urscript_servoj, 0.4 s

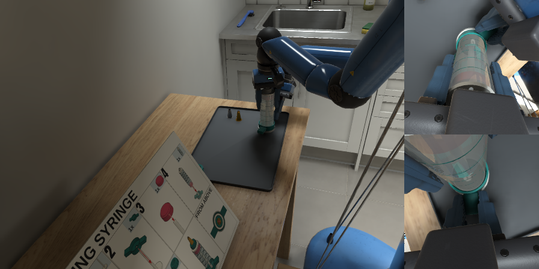R joints 10 -5 92 36 -87 -90, 426 -145 31, 12 57 -81, 98 -20 0, 21. L joints -42 20 81 0 -102 -26, 435 -102 104, 0 1 -100, -93 -37 0, 48. Torso joints 845. Base. Camera 238 876 696, 34 -74 -58, -93 -36 -9
servoj([0.1744, -0.0788, 1.6034, 0.6198, -1.5136, -1.5742]) # right
rq_move(199) # right
servoj([-0.7310, 0.3490, 1.4220, -0.0029, -1.7761, -0.4568]) # left
rq_move(126) # left
set_torso([0.845])
set_base([0.000, 0.000, 0.0000])

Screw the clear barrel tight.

servoj([0.1742, -0.0759, 1.5972, 0.6192, -1.5136, -1.5747]) # right
rq_move(255) # right
servoj([-0.7318, 0.3495, 1.4195, -0.0036, -1.7704, -1.3477]) # left
rq_move(137) # left
set_base([0.000, 0.000, 0.0001])
